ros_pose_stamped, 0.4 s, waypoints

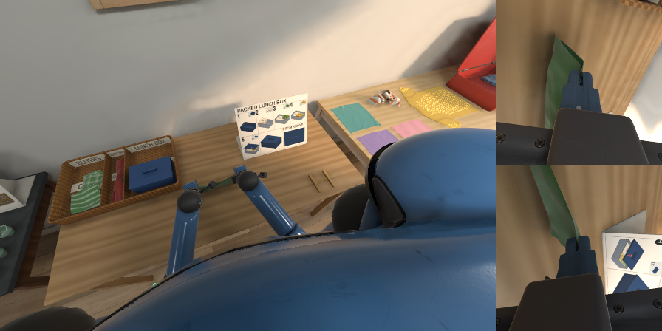R 474 -116 881, 61 0 -79, 79 0 61, 2. L 472 98 880, 61 0 -79, 79 0 61, 2. Base. Camera 94 -24 1597, 49 -18 -85, -35 -94 0
right_pose: {position: {x: 0.4738, y: -0.1158, z: 0.8805}, orientation: {x: 0.668, y: 0.671, z: 0.228, w: 0.225}}
right_gripper: {position: 0.0020}
left_pose: {position: {x: 0.4717, y: 0.0980, z: 0.8798}, orientation: {x: 0.668, y: 0.671, z: 0.229, w: 0.227}}
left_gripper: {position: 0.0020}
base: {forward: 0.0000, left: 0.0000, turn_left: 0.000}

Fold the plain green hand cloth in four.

right_pose: {position: {x: 0.4661, y: -0.1157, z: 0.8809}, orientation: {x: 0.667, y: 0.671, z: 0.230, w: 0.229}}
right_gripper: {position: 0.0000}
left_pose: {position: {x: 0.4643, y: 0.0980, z: 0.8801}, orientation: {x: 0.667, y: 0.670, z: 0.231, w: 0.231}}
left_gripper: {position: 0.0000}
base: {forward: 0.0002, left: -0.0001, turn_left: 0.000}
